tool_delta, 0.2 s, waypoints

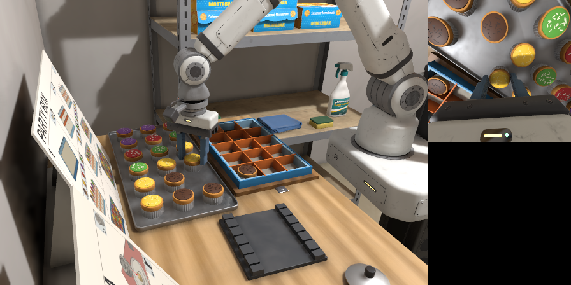R -41 435 756, 0 100 1, -92 0 39, 47. Base. Camera 1250, 1 46 89, 100 -2 0

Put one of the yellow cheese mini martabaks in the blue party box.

R500500500500500500495
